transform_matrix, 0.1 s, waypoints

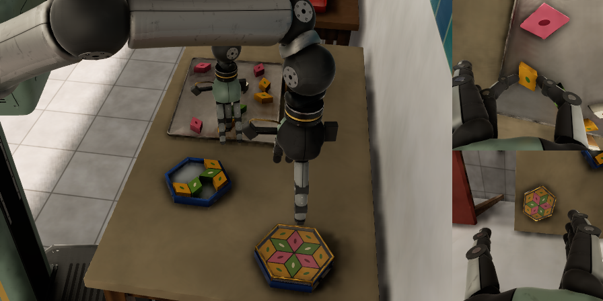R 630 -341 1092, 0 0 -100, 0 100 0, 126, tips 0 -75 145, 23 74 147, 0 74 147, -23 74 147. L 525 180 831, 0 -2 -100, -13 99 -2, 28, tips 0 24 145, 23 -93 137, 0 -22 146, -23 -91 139. Base. Camera 489 -1002 1741, 2 76 -65, 100 -3 0
right matrix: -1.000 0.001 -0.002 0.630 0.001 1.000 0.000 -0.341 0.002 0.000 -1.000 1.092; gripper: 0.126; thumb: 0.000 -0.075 0.145; index: 0.023 0.074 0.147; middle: 0.000 0.074 0.147; ring: -0.023 0.074 0.147
left matrix: -0.992 -0.125 0.001 0.525 -0.125 0.992 -0.015 0.180 0.001 -0.015 -1.000 0.831; gripper: 0.028; thumb: 0.000 0.024 0.145; index: 0.023 -0.093 0.137; middle: 0.000 -0.022 0.146; ring: -0.023 -0.091 0.139
base: 0.000 0.000 0.000

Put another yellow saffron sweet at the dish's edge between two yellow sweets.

right matrix: -1.000 0.001 -0.001 0.630 0.001 1.000 -0.001 -0.341 0.001 -0.001 -1.000 1.092
left matrix: -0.992 -0.126 0.001 0.525 -0.126 0.992 -0.016 0.180 0.001 -0.016 -1.000 0.837; gripper: 0.014; thumb: 0.000 0.020 0.144; index: 0.023 -0.090 0.139; middle: 0.000 -0.015 0.145; ring: -0.023 -0.093 0.137
base: -0.001 0.000 0.000
